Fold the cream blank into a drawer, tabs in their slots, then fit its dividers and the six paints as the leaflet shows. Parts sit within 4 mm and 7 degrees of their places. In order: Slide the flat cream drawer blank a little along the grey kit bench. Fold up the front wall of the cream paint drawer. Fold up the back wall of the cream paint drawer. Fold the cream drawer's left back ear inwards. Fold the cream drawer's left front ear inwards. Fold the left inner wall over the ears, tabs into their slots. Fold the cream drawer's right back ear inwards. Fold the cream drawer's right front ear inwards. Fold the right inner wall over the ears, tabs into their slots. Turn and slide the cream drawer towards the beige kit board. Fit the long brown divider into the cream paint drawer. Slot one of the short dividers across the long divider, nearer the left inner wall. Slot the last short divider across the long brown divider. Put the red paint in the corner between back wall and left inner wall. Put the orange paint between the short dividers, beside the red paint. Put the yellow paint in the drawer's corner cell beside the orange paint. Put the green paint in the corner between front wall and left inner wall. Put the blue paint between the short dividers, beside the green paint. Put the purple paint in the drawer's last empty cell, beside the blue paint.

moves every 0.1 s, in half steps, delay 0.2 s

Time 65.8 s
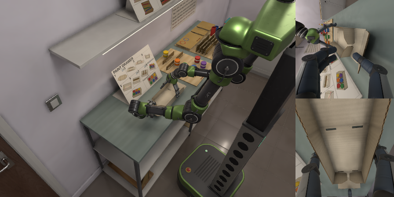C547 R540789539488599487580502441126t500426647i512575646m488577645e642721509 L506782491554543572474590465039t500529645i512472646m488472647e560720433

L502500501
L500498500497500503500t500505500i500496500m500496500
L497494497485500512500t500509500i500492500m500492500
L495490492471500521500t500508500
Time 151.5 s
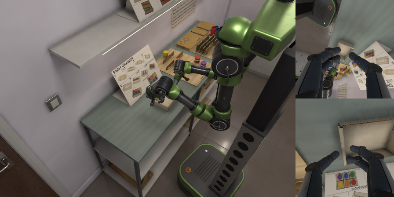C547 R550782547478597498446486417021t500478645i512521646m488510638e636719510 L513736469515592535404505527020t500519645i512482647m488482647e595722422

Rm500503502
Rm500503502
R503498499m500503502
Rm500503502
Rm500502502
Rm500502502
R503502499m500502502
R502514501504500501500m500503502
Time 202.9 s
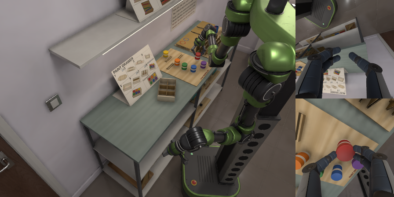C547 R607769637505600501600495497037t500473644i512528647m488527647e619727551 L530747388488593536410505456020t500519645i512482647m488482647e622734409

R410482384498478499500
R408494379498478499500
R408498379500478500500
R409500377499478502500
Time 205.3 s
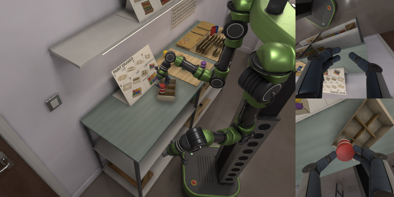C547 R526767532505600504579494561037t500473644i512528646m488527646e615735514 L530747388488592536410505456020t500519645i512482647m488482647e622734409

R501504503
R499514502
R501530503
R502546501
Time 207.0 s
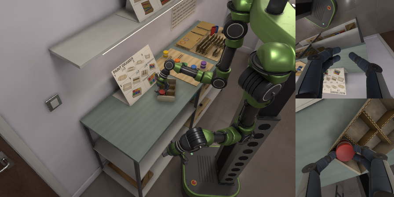C547 R525784533504600504579494561040t500471645i512528647m488528647e618735513 L530747388488592536410505456020t500519645i512482647m488482647e622734409

R504454506t500497500i500504500m500504500
R520458545500504500500t500492500i500508500m500508500
R537472590500508500500
R551488623498512499500i500505500
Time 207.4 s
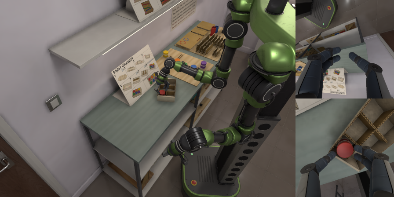C547 R525779533504600504579495561046t500468645i512532647m488531647e618735513 L530747388488592536410505456020t500519645i512482647m488482647e622734409

R555494635500514500500t500497501
R554496637500514500500
R554494637500514500500
R555494635501514498500
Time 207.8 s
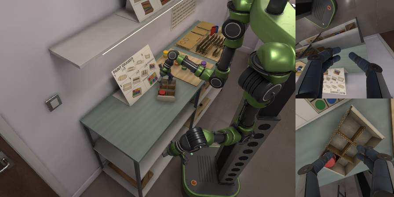C547 R533777553504600502583495555058t500462645i512537647m488537647e616735514 L530747388488592536410505456020t500519645i512482647m488482647e622734409

R555494635503514499500
R555494635503514499500
R555494635503514499500
R557494636501514498500
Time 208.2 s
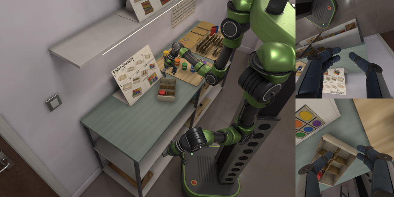C547 R543776580504600502588495547059t500461646i512537647m488537647e611734522 L530747388488592536410505456020t500519645i512482647m488482647e622734409

R555494635501514498500
R555492635502514501500
R553492634502514501500
R555494635502514501500
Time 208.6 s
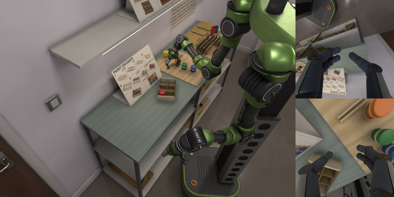C547 R551775600505600501591495540059t500461646i512537647m488537647e607733531 L530747388488592536410505456020t500519645i512482647m488482647e622734409

R553496628501514498500
R542512601
R527524565503506499500
R515524529
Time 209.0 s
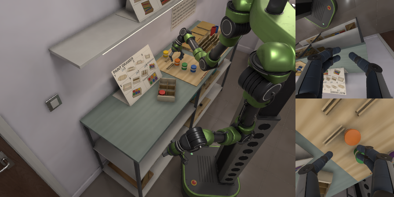C547 R561775626505600501595495532059t500461646i512537647m488537647e604726550 L530747388488592536410505456020t500519645i512482647m488482647e622734409

R507512509502502501500
hold
hold
hold
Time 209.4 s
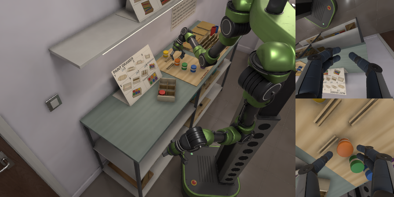C547 R562779630505600501595495531059t500461646i512537647m488537647e604725553 L530747388488593536410505456020t500519645i512482647m488482647e622734409

hold
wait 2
R501496496
hold
hold
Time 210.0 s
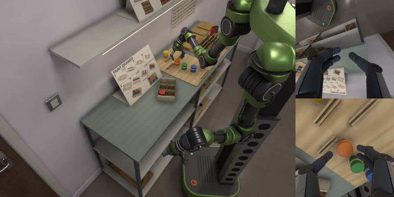C547 R562779630505600501595495530059t500461646i512537647m488537647e604725553 L530747388488593536410505456020t500519645i512482647m488482647e622734409

hold
R501518496t500504500i500496500m500496500
R501532496t500505500i500495500m500495500
R501532496t500505500i500495500m500495500
Rt500505500i500495500m500495500
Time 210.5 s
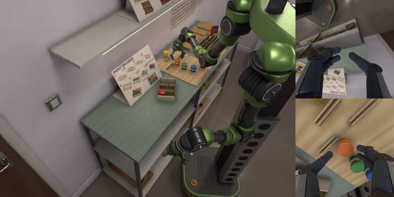C547 R562779630505600501595495530058t500462646i512537647m488537647e604725552 L530747388488593536410505456020t500519645i512482647m488482647e622734409

Rt500506500i500495500m500495500
Ri500495500m500495500
Rt500506500i500495500m500495500
Rt500501500i500499500m500495500
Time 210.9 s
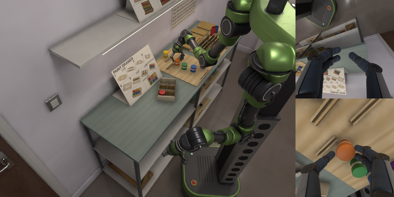C547 R562783629505600501595495530046t500468646i512531647m488531647e604725552 L530747388488593536410505456020t500519645i512482647m488482647e622734409

Rt500502500i500499500m500499500
Rt500511497i500492498m500492498
Rt500521493i500484496m500486496
hold
R503490499i500484496m500485496
R501472496
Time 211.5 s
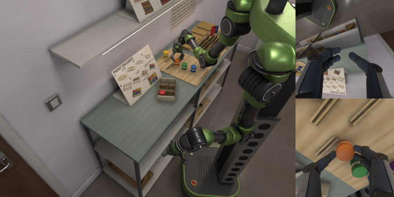C547 R562783629505600501595495530039t500472645i512529647m488527647e604725552 L530747388488593536410505456020t500519645i512482647m488482647e622734409

R500428494
R495390483500498500500
R479392447500494500500t500519494i500483496m500484496
R460424405500488500500t500522493i500481495m500482495
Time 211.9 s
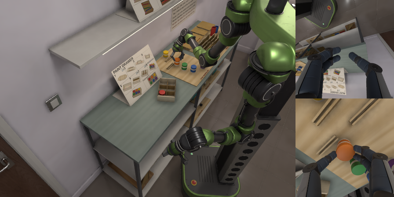C547 R562779629505600501595495530038t500473645i512529647m488527647e604726552 L530747388488593536410505456020t500519645i512482647m488482647e622734409

R446462367500484500500t500524491i500479494m500480494
R440484355500482500500t500525490i500478493m500479493
R438494349498482499500
R437498351498482499500
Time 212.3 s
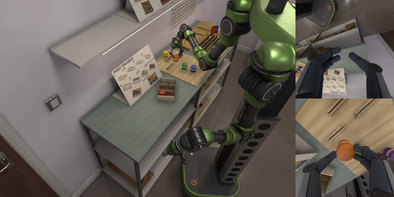C547 R555764613505600502593495537037t500473645i512529647m488527647e604730540 L530747388488593536410505456020t500519645i512482647m488482647e622734409

R437498351498482499500
R437500351499482502500
R437500351499482502500
R437498351499482502500
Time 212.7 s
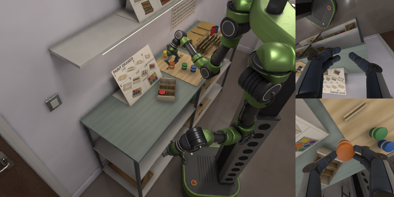C547 R544764588505600503588494547037t500473645i512529647m488527647e607733527 L530747388488593536410505456020t500519645i512482647m488482647e622734409

R437498351497482501500
R440500356497482501500
R451510384497484501500
R466518417
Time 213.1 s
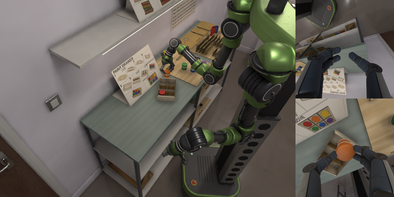C547 R533764562505600503583494556037t500473645i512529647m488527647e610735519 L530747388488593536410505456020t500519645i512482647m488482647e622734409

R482518455499494502500
R492510480
hold
hold
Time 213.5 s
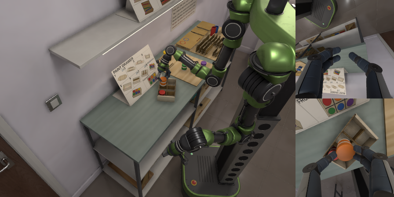C547 R527767548504600504579494561037t500473645i512529647m488527647e611735517 L530747388488592536410505456020t500519645i512482647m488482647e622734409

hold
R502504501
R502512501
R504530501
R504544499
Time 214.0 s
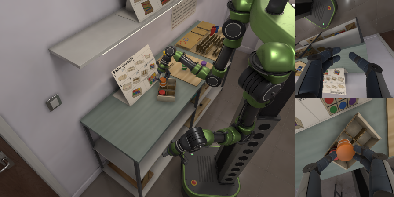C547 R527767548504600503579495561037t500473645i512529647m488527647e611735517 L530747388488592536410505456020t500519645i512482647m488482647e622734409

R504558499
R503562499
R500558500500500500500t500524492
R500546500
